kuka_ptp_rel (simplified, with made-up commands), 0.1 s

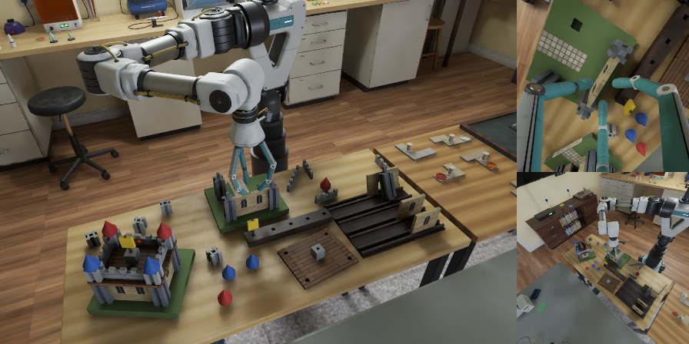R joints 100 74 -93 110 -88 91 -135, 440 -335 116, 0 0 -100, 99 -17 0, 34, tips 0 -23 200, 20 11 199, -20 11 199. Torso joints 279. Base. Camera 1082 -665 720, -69 38 -61, 51 86 -4

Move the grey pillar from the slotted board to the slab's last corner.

PTP_REL {A1 0.01, A2 -0.04, A3 0.02, A4 0.02, A5 0.01, A6 0.02, A7 0.07}
GRIP(34.1)
SET_thumb({thumb_x 0.0, thumb_y 1.5, thumb_z 0.3})
SET_index({index_x 2.6, index_y 1.6, index_z 0.0})
SET_middle({middle_x -2.6, middle_y 1.6, middle_z 0.0})
